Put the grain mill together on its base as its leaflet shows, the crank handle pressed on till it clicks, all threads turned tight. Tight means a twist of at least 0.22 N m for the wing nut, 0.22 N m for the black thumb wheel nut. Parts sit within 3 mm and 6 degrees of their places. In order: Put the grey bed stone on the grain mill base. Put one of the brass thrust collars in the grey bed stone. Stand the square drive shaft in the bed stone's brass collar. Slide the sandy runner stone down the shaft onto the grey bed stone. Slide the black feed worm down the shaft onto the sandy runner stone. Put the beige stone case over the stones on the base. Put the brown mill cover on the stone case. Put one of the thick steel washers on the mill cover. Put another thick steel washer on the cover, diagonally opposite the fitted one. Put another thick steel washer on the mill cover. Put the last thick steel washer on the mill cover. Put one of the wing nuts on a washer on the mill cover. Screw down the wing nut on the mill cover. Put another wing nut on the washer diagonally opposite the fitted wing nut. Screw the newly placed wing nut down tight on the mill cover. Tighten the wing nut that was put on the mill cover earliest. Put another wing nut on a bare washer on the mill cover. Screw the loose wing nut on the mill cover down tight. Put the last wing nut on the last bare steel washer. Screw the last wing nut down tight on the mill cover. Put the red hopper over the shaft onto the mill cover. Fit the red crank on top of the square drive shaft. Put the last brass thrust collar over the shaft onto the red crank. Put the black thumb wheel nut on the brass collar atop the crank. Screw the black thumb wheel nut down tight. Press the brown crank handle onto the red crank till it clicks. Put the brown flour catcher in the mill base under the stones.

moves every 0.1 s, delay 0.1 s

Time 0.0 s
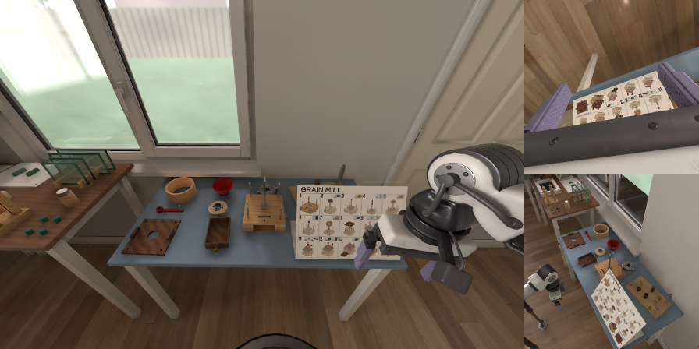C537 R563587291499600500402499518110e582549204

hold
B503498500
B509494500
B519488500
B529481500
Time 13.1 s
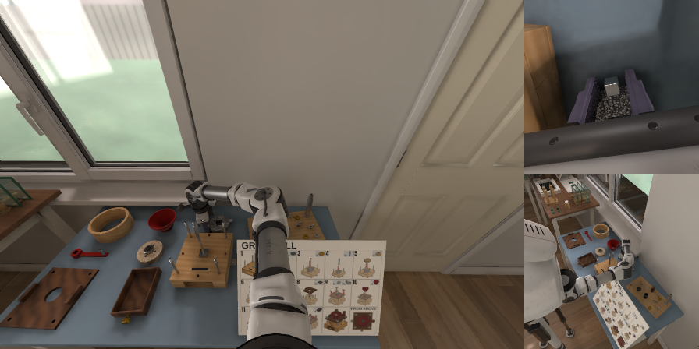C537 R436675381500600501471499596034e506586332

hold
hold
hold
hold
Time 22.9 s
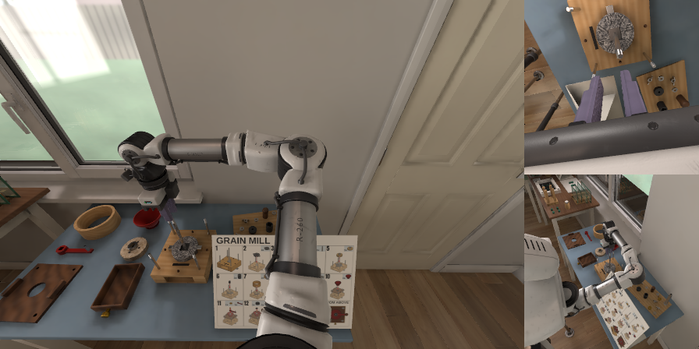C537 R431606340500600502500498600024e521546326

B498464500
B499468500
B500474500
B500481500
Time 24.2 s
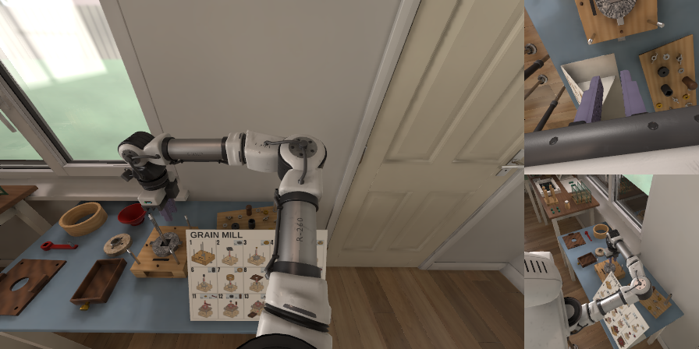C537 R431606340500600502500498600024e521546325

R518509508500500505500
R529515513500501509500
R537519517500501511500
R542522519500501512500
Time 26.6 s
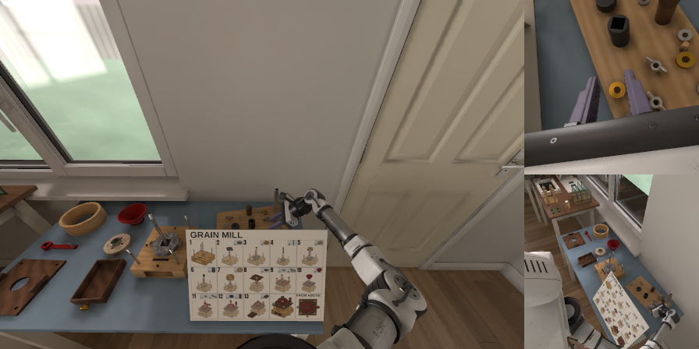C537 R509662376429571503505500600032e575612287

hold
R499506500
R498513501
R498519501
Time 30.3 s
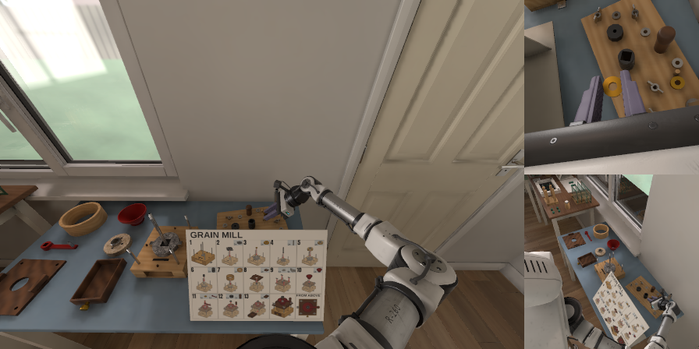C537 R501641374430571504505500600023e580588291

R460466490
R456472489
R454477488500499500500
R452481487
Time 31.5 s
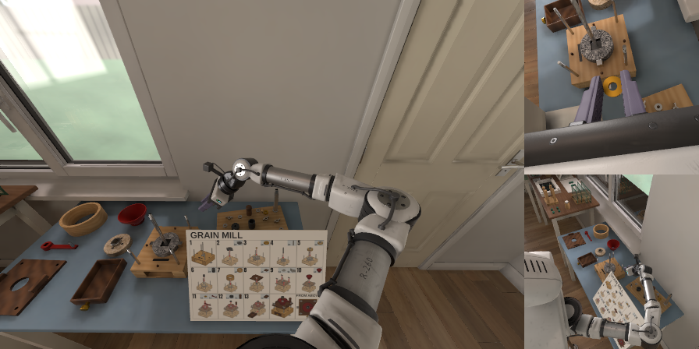C537 R442615358429570501502500600023e560564312

R450485487
R450485487
R451485487
R452487488
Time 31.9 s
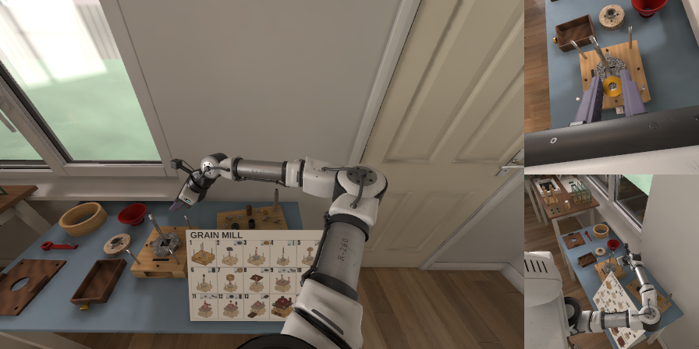C537 R421608353429571500501501600023e544556320

R456491489
R470501492
R486510496
R496510499
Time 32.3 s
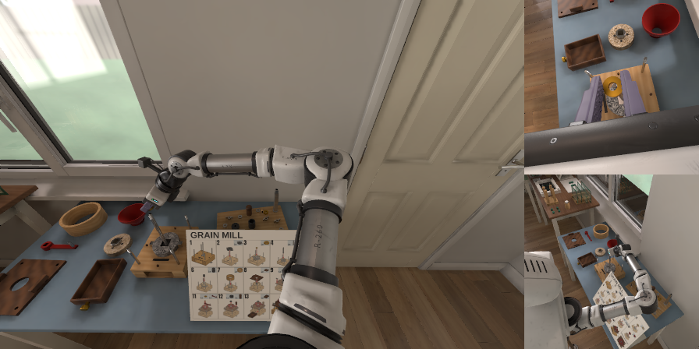C537 R406607349429571501501500600023e533552324

R499505499500499500500
hold
hold
hold
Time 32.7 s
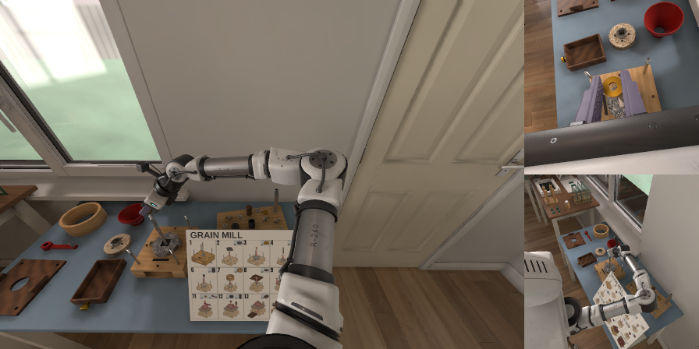C537 R405609348429570500500500600023e533553324

R500502501
R500504501
R500506500
R500506500
R500506500
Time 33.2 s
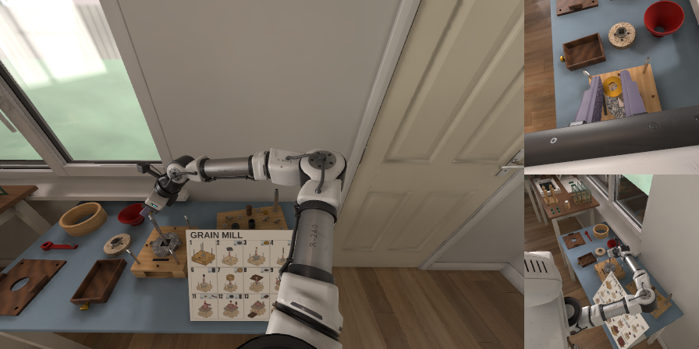C537 R405611349429570500500500600023e533554325

R500506501
R500506501
R500506500
R500506500
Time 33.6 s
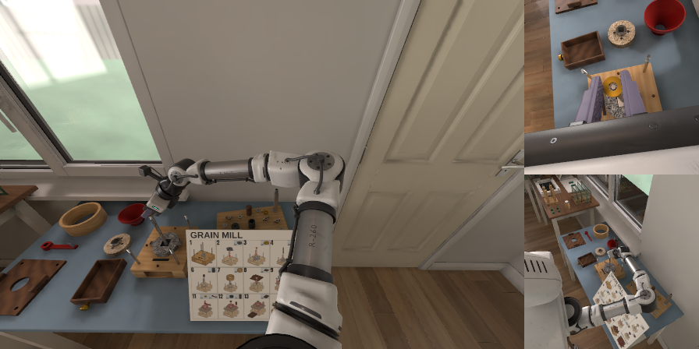C537 R405613349429570500500500600023e532555325

R500506500
R500506500
R500506500
R500506500
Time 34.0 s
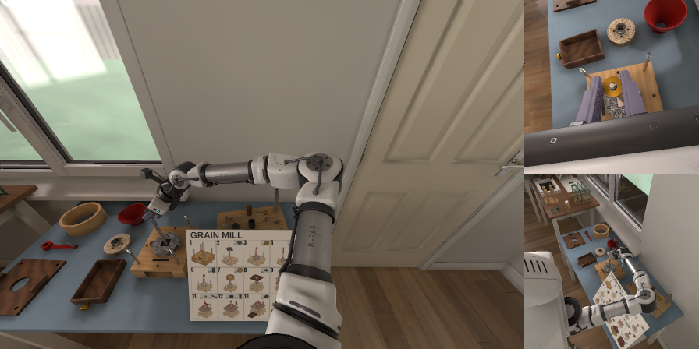C537 R405616349429570500500500600023e532556326

R500505500
R500505500
R500505500
hold
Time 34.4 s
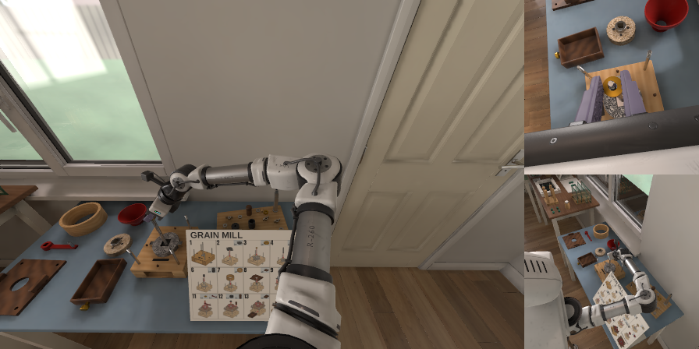C537 R405618349429570500500500600023e532557326

hold
hold
R500510500
R500521500
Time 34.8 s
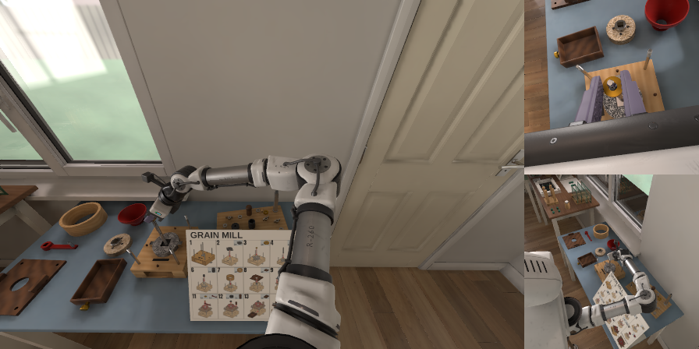C537 R405619349429570500500500600023e532558326

R500530500
R500535500
R500537500e492510504
R500537500501501500500e491510504
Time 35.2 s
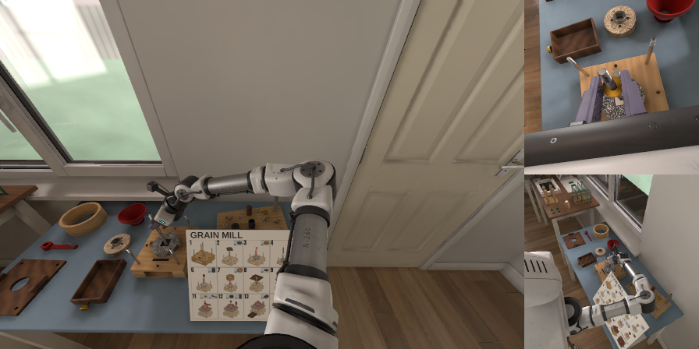C537 R405632349429570500500500600023e530564328

R500536501e492514504
R500536500
R500531500
R500525500
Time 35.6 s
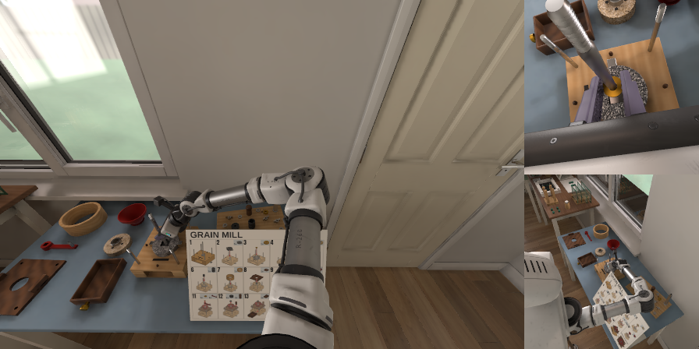C537 R405646349429570501501500600023e527570329

R500517500
R500511500
R500505500
hold
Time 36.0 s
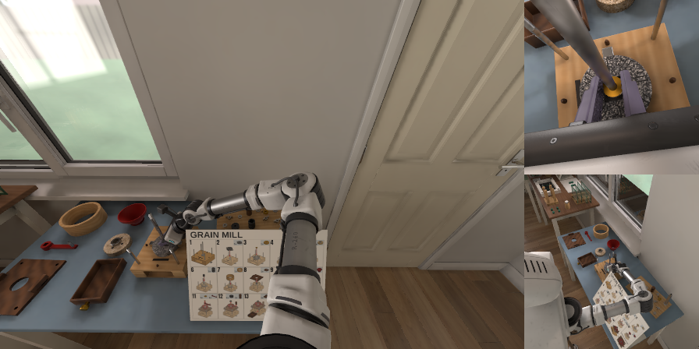C537 R405653349429570501501499600023e526573330

hold
R500500500500500500511
hold
hold
hold
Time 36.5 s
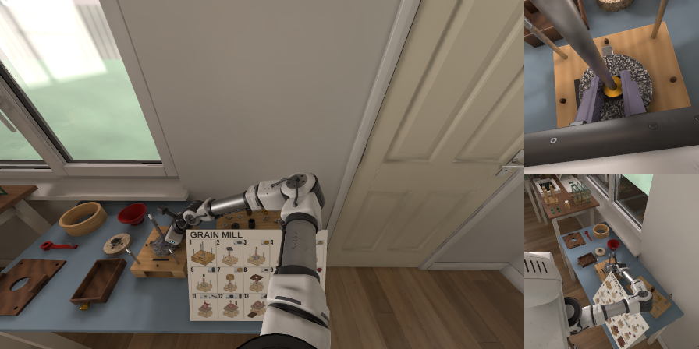C537 R405653349429570501501499600030e526573330

hold
hold
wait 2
R508492500
R516483500
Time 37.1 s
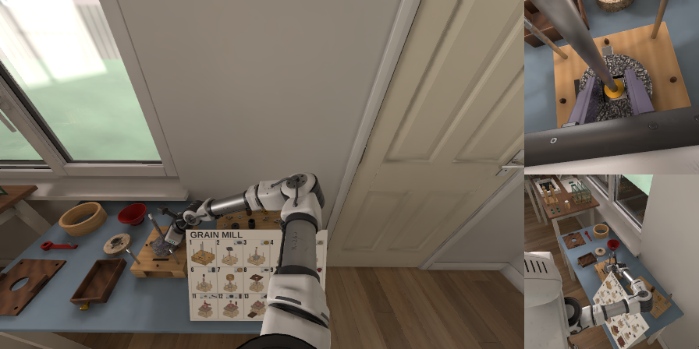C537 R405653349429570501501499600034e527572329

R526472500
R532466501500500499504
R535466508500499496500
R537473516499498493500
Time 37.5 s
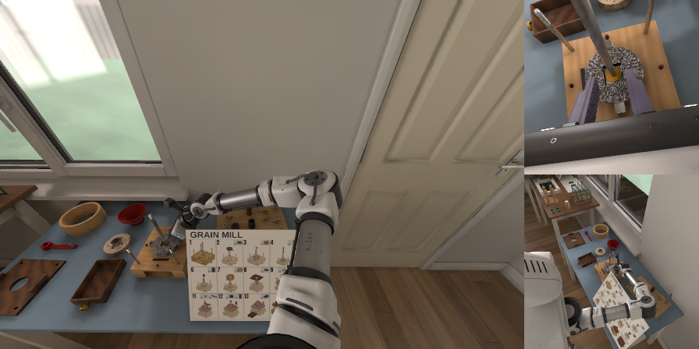C537 R417641349430571502501499600034e540566324

R542483524499498491500
R547490528500497490500
R550493529500497489500
R551494528500498488500
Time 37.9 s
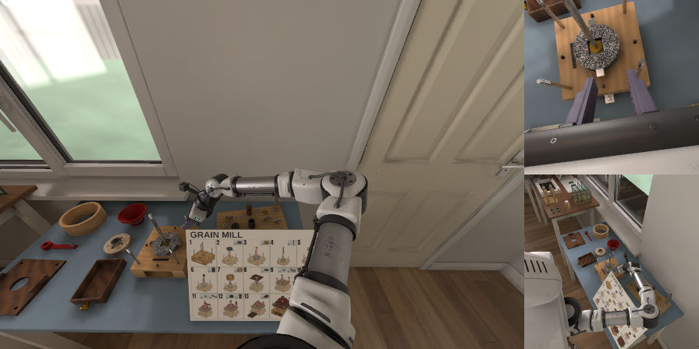C537 R435634359440580499498499600038e549564320

R550494528500498488500
R550493529500497488500
R550493529500497489500
R551493529501498489500
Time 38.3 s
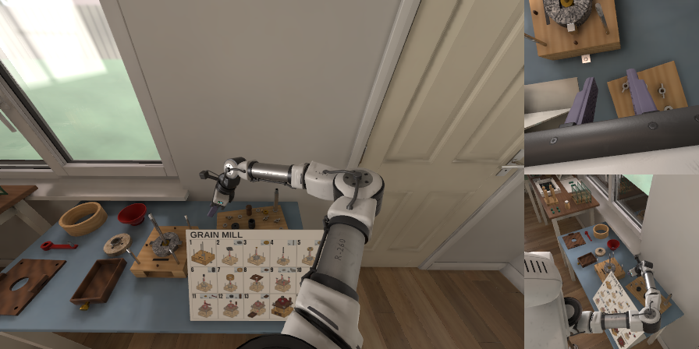C537 R456631372454589498494500600038e552560317

R550493528501498488500
R550493529501498488500
R550493529501498488500
R551493529501497488500
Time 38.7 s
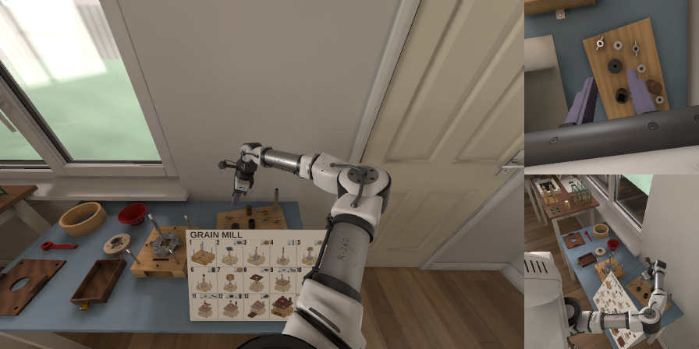C537 R477628384469595498491499600038e552557317

R550493529501497488500
R550493529502498489500
R550493529502498489500
R550495529502498488500
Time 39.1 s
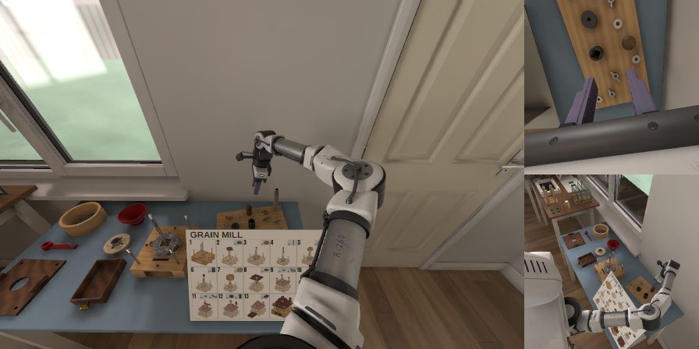C537 R498625396485599499487499599038e549556318

R546503527502498489500
R540513523502498491500
R525521515501499494500
R510522507
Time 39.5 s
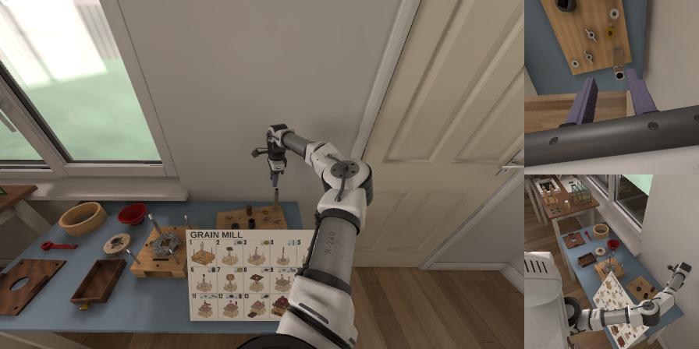C537 R516627407499600501484499599038e545559321

R501514502
hold
hold
hold
